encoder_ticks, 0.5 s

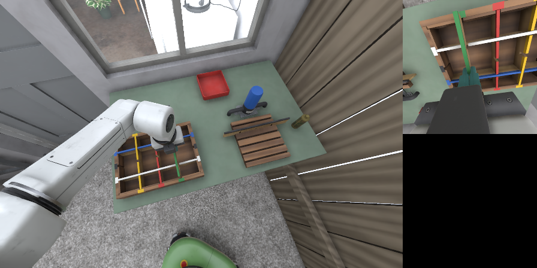R joints -100 81 115 86 -82 -65 149, 596 390 107, 0 -1 -100, -67 75 -1, 5. Torso joints 568. Base. Head 27 67. Camera 494 221 644, 34 17 -92, 45 -89 0
908,2969,3353,3026,1111,1310,3742,5,568,0,0,2048,2351,2815

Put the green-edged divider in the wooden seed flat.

910,2959,3357,3016,1120,1317,3744,0,568,0,0,2048,2349,2814
